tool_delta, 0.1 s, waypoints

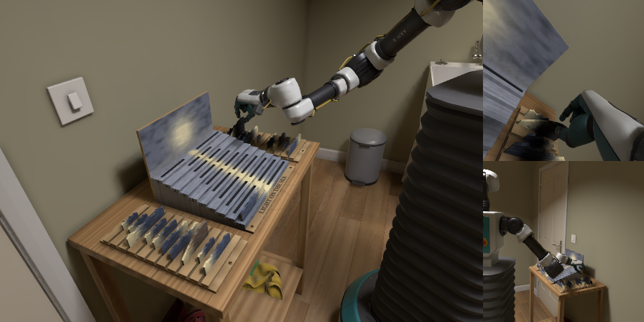R -22 401 958, -27 87 41, -71 -47 52, 3, tips 14 34 124, 15 60 126, 7 43 74, -10 40 66, -22 39 60. Base. Camera 1354, -3 52 86, 100 6 0

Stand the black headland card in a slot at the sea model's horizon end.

R478515514498502492499t499502500i500501500m499500500r500500499l501500499 B500500501
